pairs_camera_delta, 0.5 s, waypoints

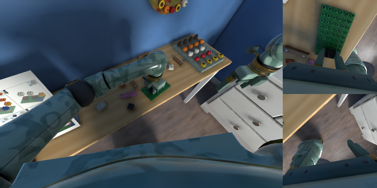R 408 -32 460, 0 47 88, 99 -12 6, 110. L 57 -26 570, 0 45 89, 64 68 -35, 31. Base. Camera 531, 0 -47 -88

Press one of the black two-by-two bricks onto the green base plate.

R: position x=+0 y=+0 z=+0 rotation rx=-0.2 ry=-0.1 rz=+0.1 | L: position x=-6 y=+4 z=+9 rotation rx=-0.1 ry=-0.4 rz=-0.1 grip=-30 | base forward=+0 left=+0 turn_left=+0.0
